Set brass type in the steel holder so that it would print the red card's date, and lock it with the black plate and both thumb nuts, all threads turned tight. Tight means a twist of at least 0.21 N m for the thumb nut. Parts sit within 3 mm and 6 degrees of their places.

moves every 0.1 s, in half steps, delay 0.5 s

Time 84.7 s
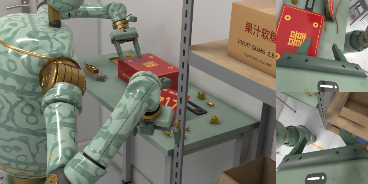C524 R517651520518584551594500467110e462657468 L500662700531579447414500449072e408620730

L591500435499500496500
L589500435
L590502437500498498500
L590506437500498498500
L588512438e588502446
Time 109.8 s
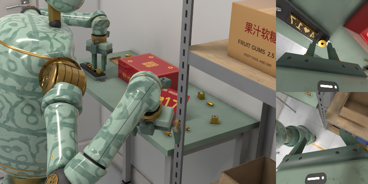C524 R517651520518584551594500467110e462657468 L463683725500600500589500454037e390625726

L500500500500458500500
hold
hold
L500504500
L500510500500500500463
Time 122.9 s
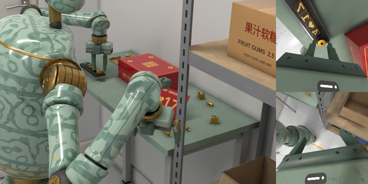C524 R517652520518584551594500467110e463659468 L464684725500600500599500488037e391624726

Re498500500 L500502498502386501500e500508500
L500502498500394502500
L500502500500434500500
L498502500500476500500
hold
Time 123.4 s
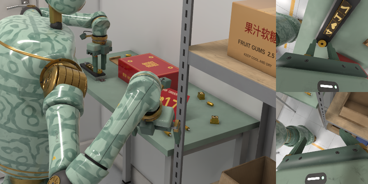C524 R517651520518584551594500467110e463658468 L464684725500600500568500574037e391625726

L500498500500500500463
hold
hold
L500500498
L500500498500508500500
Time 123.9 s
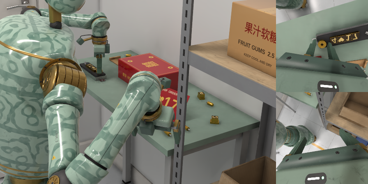C524 R517651520518584551594500467110e463658468 L463685725500600500492500600037e390626726

L500500498500544500500
L500500498498584499500
L500500498498604499500
L500500498498606499500
L500500498498606499500
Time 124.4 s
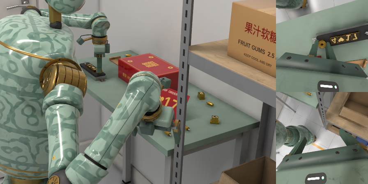C524 R517651520518584551594500467110e463658468 L463685725500600500492500600025e391626726

L500500498498608499500e499502502
L500500498498608499500
L500500498498608499500
L500500498498608499500
L500500498498608499500
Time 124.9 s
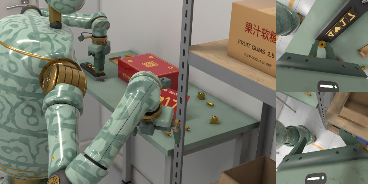C524 R517651520518584551594500467110e463658468 L463685725500600500550500587025e391625726

L500500498498608499500
Re500500502 L500500498496608499500e498504500
L500500498496606499500
L500500498498608499500
L500500498498608499500
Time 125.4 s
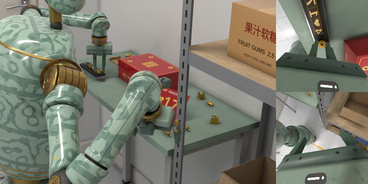C524 R517651520518584551594500467110e463658468 L463685725500600501600500497025e391624726

L500500500498608499500
L500500500495608497500
L500500500495608497500
L498500500498608499500e498502500
L498498500498606499500
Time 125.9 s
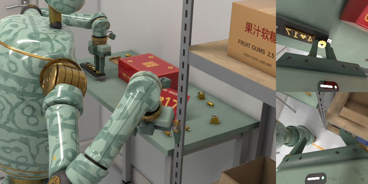C524 R517651520518584551594500467110e463659468 L463685725499600501553501415025e391624726

L498498500498606499500
L500498500498606500500
L500498500498606500500
L500498500498608499500
Re500500502 L498498500498608499500e500504500
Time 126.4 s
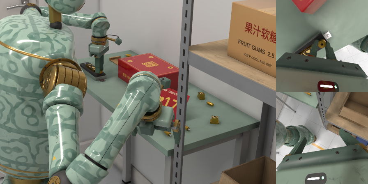C524 R517651520518584551594500467110e463659468 L464685725500600500468500405025e391623726

Re496496499 L498498500498608499500
L498498500498608499500
L500498500500598498500
L500498500500564500500
hold
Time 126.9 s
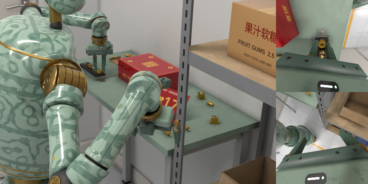C524 R517651520518584551594500467110e463659468 L464685725500600500401500483025e391623726

hold
hold
hold
L498498500500492500512
L498498500500476500500
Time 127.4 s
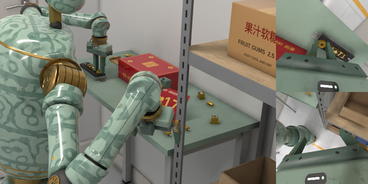C524 R517651520518584551594500467110e463658468 L464685725500600500423500564025e391623726

L498498500500442500500
L500498500500408502500
L500496500502390501500
L500494498502386501500e498506500
L500494498502384500500
L500496500502384500500
